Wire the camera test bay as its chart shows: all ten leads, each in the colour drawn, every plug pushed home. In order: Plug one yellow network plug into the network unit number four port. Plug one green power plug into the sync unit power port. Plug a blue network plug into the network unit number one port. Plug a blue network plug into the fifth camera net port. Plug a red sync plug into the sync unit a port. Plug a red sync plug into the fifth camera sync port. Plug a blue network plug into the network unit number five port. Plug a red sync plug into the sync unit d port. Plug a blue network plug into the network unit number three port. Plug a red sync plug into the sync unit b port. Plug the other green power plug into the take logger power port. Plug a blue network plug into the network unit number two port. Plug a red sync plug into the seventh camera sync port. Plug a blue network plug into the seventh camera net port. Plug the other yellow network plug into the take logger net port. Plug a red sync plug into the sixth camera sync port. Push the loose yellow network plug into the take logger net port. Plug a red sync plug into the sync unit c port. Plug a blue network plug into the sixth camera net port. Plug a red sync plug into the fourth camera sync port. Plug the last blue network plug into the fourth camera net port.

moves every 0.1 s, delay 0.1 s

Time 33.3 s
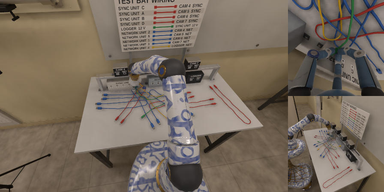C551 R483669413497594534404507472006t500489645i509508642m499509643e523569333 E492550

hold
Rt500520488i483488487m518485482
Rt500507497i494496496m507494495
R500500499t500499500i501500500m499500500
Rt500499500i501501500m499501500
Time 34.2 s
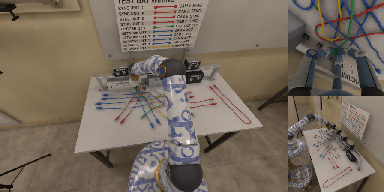C551 R483669413497594534404507472011t500485645i512509642m496510643e523569333 E492550

Rt500494501i506502503m488501502
Ri504501503m488502503
Ri502500502m488502504
R500499501m487502503
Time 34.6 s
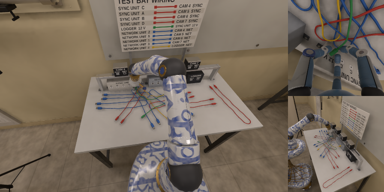C551 R483669413497594535404507471024t500479646i518511646m489512645e523569333 E492550

R500498498m487501503
R501490490m487500502
R502482482t500497501i502501500m485500502
R501478474499499499500m491500501
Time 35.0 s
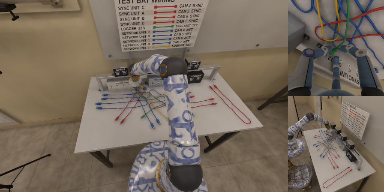C551 R484666408496594535404507472032t500478646i519511647m476512647e524564329 E492550

R497479471499496499500m501500499
R488481472498491498500m506500499
R478483474497486497500
R466487477496479495500
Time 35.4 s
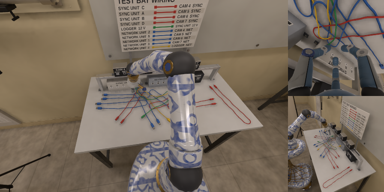C551 R479658397495594533409509460033t500476647i520512647m477512647e525556322 E492550

R458491480496474495500
R453495483496471496500m501500500
R452497485496470496500
R453499486496470497500
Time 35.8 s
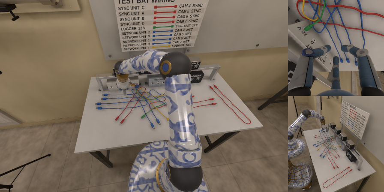C551 R460655389490596524432511427032t500476647i520512647m479512647e521560325 E492550

R453500486497470498500e488522516
R454501486497470499500
R454502486497469500500
R455504487498470500500
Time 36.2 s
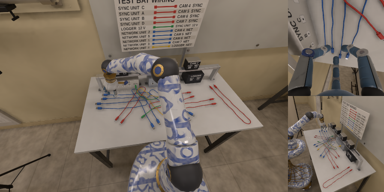C551 R440655384484598514470508405032t500476647i520512647m479512647e514570332 E492550

R457507487498471501500
R461511488498473502500
R467515490498477502500
R475518493499484502500
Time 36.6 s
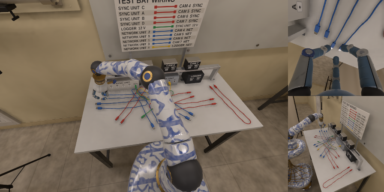C551 R424659379480598503508505400032t500476647i520512647m479512647e504582336 E492550

R482518496500490501500
R490515499
R495511500
R499506500500500501500
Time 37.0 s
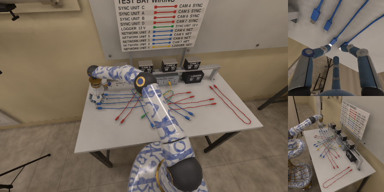C551 R419665378479598501517504402032t500476647i520512647m479512647e500587336 E492550

hold
hold
hold
hold
R499512502500496499500
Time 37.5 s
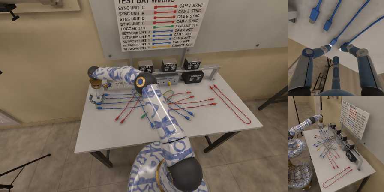C551 R418666378478598501518505402032t500476647i520512647m479512647e500588337 E492550

R498524504500493499500
R497527504500493499500
R497520503500496500500
R498512501501498500500
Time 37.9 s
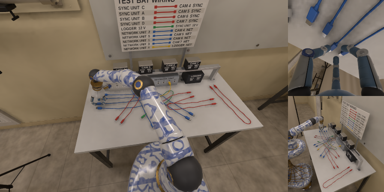C551 R418675379480598498526504403032t500476647i520512647m479512647e497596338 E492550

R499507500t500504500i498498500m502498500
R500504500t500506500i496497500m504497500
R500503500t500506500i496497500m504497500
R500504500t500506500i496498501m505498500
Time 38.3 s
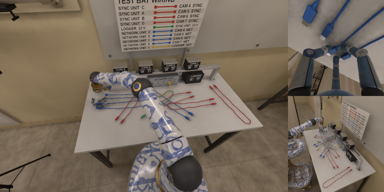C551 R417678379480598499527505404025t500480647i517510646m481510647e496597338 E492550

R500504500t500506500i497498501m505498500
R500505500t500501500i497498501m505497500
R499506500t500500499i497498501m500499500
R499506499i497498501
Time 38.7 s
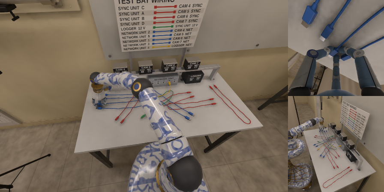C551 R417678380480598499526505404017t500482648i512508646m485509648e496597338 E492550

Ri498498501m499500499
Rt500507498i499499499m507496497
Rt500513495i493495495m514492493
Rt500518492i487491491m520489489
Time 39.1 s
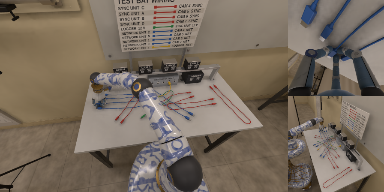C551 R417678379479598500526505404015t500482647i509506645m485509647e496597338 E492550

Rt500517491i486490490m518488489
Rm513489491
Rt500517492
Rt500519491i485489489m515487489
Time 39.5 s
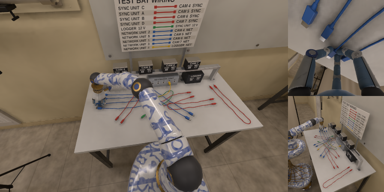C551 R417679380479598500526506404008t500483646i507506644m494508644e496597338 E492550

R500503499t500522489i482487486m518485486
R500502499t500523488i481487485m518485485
R500501499
R500499499
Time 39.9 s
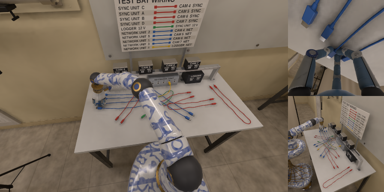C551 R417678379479598500526505404008t500484647i506506644m494508644e496597338 E492550

R500489499499500500500
R502477500499501500500t500520489i484488488m516486487
R509472501500503500500t500516492i488490492m512488491
R517475502500506500500
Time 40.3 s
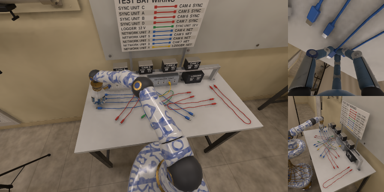C551 R419671379479598500525505403008t500484647i507506644m494508644e498592337 E492550

R529480504499511501500
R538483505499516501500t500518491i486490490m513487490e538472502
R548487506499519501500t500520490i484488488m515486488
R552490506500521500500t500522488i482487485m518485485
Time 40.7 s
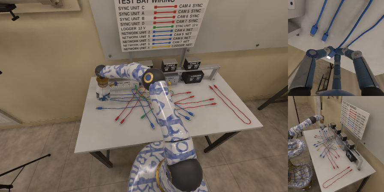C551 R433664381478597504504505400008t500484647i507506644m494508644e513580338 E492550

R555493507500522500500t500523487i481486484m519484484
R554493508499522500500
R556495509499522500500
R555496509500522500500
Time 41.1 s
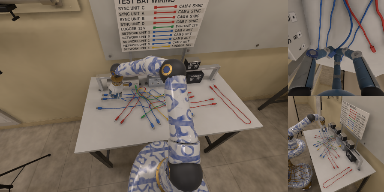C551 R453662384480597510476505403007t500484647i506506644m494508644e524571334 E492550

R555497509500522501500
R555498509500522501500
R555500509500522500500
R554501509500522500500
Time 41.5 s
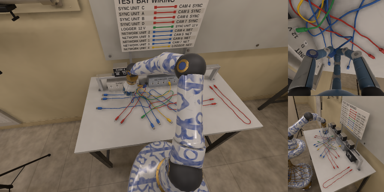C551 R479661388483597518443505418007t500484647i506506644m494508644e538560326 E492550

R554501510500522500500
R555502510500522500500
R555504510500522500500
R554506511500522500500
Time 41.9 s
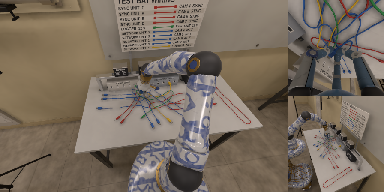C551 R502662392489597523420505440007t500484647i506506644m494508644e544556321 E492550

R550507512500520499500t500520489i484488488m516486487e512501498
R544509514500518499500t500522488i482487486m518485485
R533511518501514499500t500520489i484488488m516486487
R522512521501510500500t500517492i488490492m512488491
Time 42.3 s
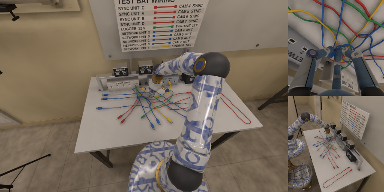C551 R520666398495597525407505463008t500484647i506506644m494508644e549558321 E492550

R510512522500505500500t500518491i487490491m513487490
R503510521500502499500t500517492i488490491m512488491
R499508516
R498505510t500518491i486489490m514487490
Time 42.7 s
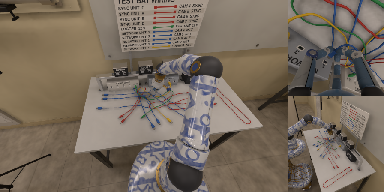C551 R523670406497597525406505467008t500484647i506506644m494508644e549564327 E492550

R499502505501500500500t500517491i487490491m512488491
hold
hold
hold
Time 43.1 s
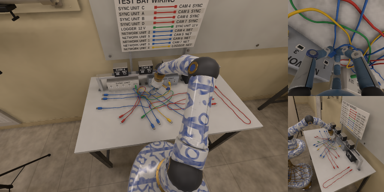C551 R523671407497597526406506467008t500484647i506506644m494508644e548565328 E492550

hold
hold
hold
R496498503498502500500
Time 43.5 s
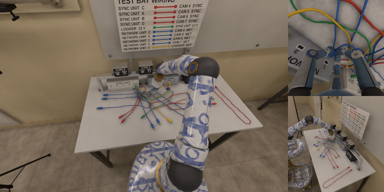C551 R523671407497597526406506467008t500484647i506506644m494508644e548565328 E492550

R493496507497503500500
R491495509496504499500
R492495508496503499500
R494497507497502500500
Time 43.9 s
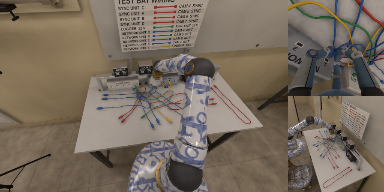C551 R520669410498598521404505471008t500484647i506506644m494508644e546567330 E492550

R497500506
R498501506
R498501506
R498502505
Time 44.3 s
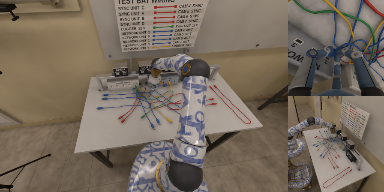C551 R519669412498598519404504472008t500484647i506506644m494508644e545570333 E492550

R498501505501500500500
R499500503506499500500
R500499502510498501500
R500499502509499501500t500519490i485488489m515487488
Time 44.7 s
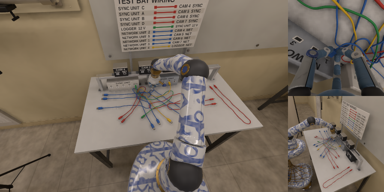C551 R518670414498596526404506471008t500484647i506507644m494508644e544569332 E492550

Rt500521488i483487486m517485486
R499499502t500523487i480486484m519484484
hold
hold
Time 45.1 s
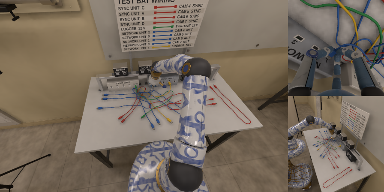C551 R518670414498596529404506472007t500484647i506506644m494508644e544568331 E492550

R499499504t500524487i480485484m520483483
R499499506t500525486i479485483m521483482
R498499508
R498500508
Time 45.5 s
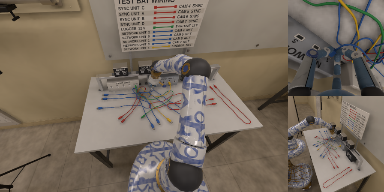C551 R518670415498596529404506472007t500484647i506506644m495508644e544569332 E492550

R498500509
R498499509
hold
hold
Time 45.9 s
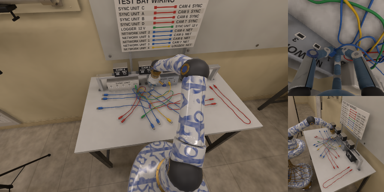C551 R518669417498596529404506472007t500484647i507506644m495509644e543570333 E492550

hold
R499500501
R500500498
R500500497
hold
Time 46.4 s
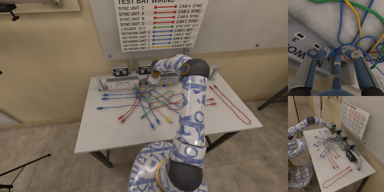C551 R518670416497595530404506471007t500484647i506506644m495508644e544569332 E492550

Rt500523487i481486485m519484484
Rt500525485i479485482m521483481
Ri479485483m521484482
Rt500518490i486489489m514488488
Rt500505496i501498498m500496497
Rt500496500i512504503m489503502
R500499499t500495499i514505503m487503502
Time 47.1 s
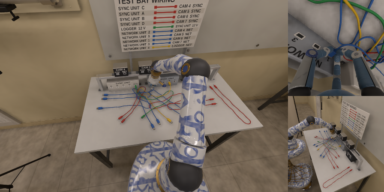C551 R518670416497595530404506471009t500483647i506507643m493509644e544569332 E492550

Rt500496500i515505504m487503503
Ri508503502m489502502
Ri501501501m490500502
Ri499500500m490500502
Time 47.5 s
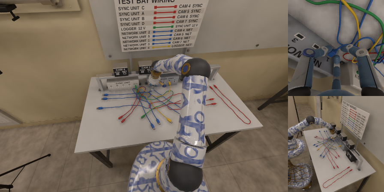C551 R518670416497595530405506471027t500478647i519511647m484512646e544568332 E492550

R500500500499500500500m490499502
R500498498t500501500m490499502
R501490489
R502481479t500498500i503501500m490501501
R500476472499498500500m498502500
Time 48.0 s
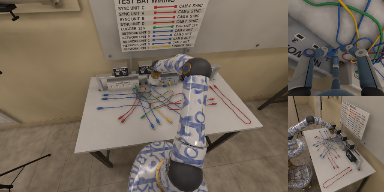C551 R518668413497596529405506471030t500479647i518511647m477511647e544567330 E492550

R493477470497495500500i502501500m504501499
R480480473493490499500
R467482476490484498500m504500499
R452486482487478496500
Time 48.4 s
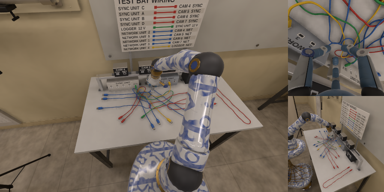C551 R513658401496597524408505461033t500476647i521512647m477512647e544557322 E492550

R442490486487473495500
R436494489488471495500m501500500
R435496490491470495500
R434498491494470496500
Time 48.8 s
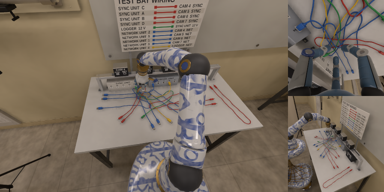C551 R489654395497600505430502429032t500476647i521512647m479512647e533565330 E492550

R434500491497471498500
R435501491500471501500
R436503492503471503500
R437505493504471506500e473521506
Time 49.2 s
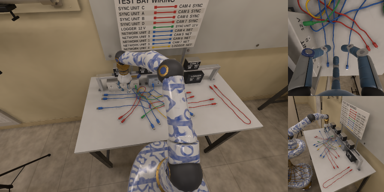C551 R462654391498600501466500406032t500476647i521512647m479512647e517574335 E492550

R438507495504471509500
R444511496503474511500
R451516498503479510500
R463519499502484508500
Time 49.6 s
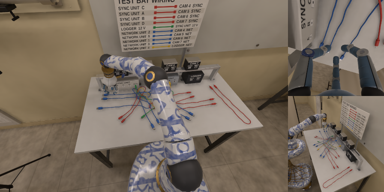C551 R440657390487599502501502400032t500476647i521512647m479512647e509582337 E492550

R474520500501490506500
R486517501501495504500
R494512501
R499506501
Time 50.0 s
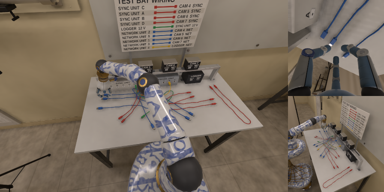C551 R427665390479598500518504402032t500476647i521512647m479512647e502592339 E492550

R500502500
hold
hold
R500509501500495500500
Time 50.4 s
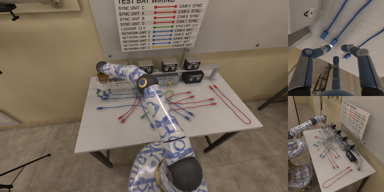C551 R427666390479598501517505402032t500476647i521512647m479512647e502592339 E492550

R499519503500491500500
R498523503500491500500
R499519502500493500500
R499514501500496500500
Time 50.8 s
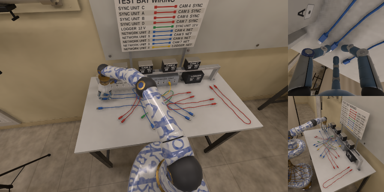C551 R426673391479598498528504404032t500476647i521512647m479512647e501597340 E492550

R498510500500498500500
R499507500
R499504500t500503500i498499500m502498500
R500503500t500505500i496497500m504497500
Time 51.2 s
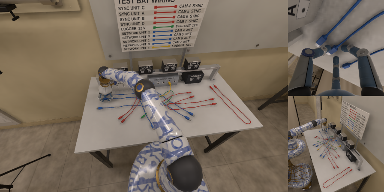C551 R426678391479598497531504405031t500477647i520512646m480512647e499601340 E492550

R500504500t500505500m504497500
R500504500t500505500i497498501m505498500
R499505500t500505500i498499501m505498500
R499506500t500501500i498499502m505497500
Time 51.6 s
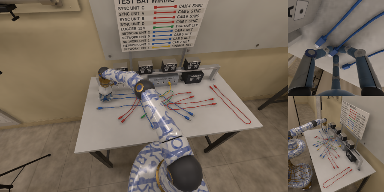C551 R426678391479598498531504405020t500482647i514509645m484509647e499601340 E492550

R499506500i499499502m501499500
R499506500500500500500i499499501
Rt500505498i500499500m505497497
Rt500511495i494495496m513492493
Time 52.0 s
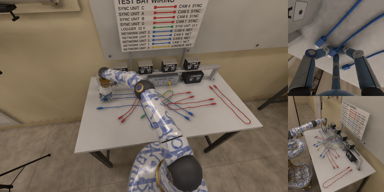C551 R426679391479598498530505405016t500482647i511508645m486508647e499601340 E492550

Rt500516493i488491492m519489489
Rt500517492i486490491m518488488
Rm515489490
Ri488491492
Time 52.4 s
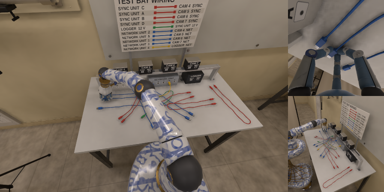C551 R426679391479598499530505405009t500483646i509507643m495508644e499601340 E492550

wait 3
R499503498t500518491i485489490m514487489
R499502498t500521489i482487487m517485486
R499501499i481487486m518485485
R500498499
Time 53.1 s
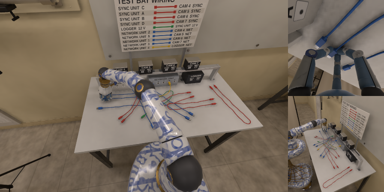C551 R426679391479598498530505405009t500484646i508507643m495508644e499601340 E492550

R502488499t500522488
R506477500t500519490i484489489m515486488
R512471498500503499500t500515493i488491493m511488492
R517471494500506497500
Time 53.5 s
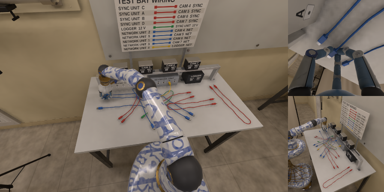C551 R428673391479598498530505405009t500484646i508507643m495508644e500598340 E492550

R525471490500511495500t500517492i487490491m512488490e521468498
R533472487499515493500t500519490i484489489m515486488
R541474486498519491500t500522488i482487486m517485485
R546475486498522490500i481487485m518484484
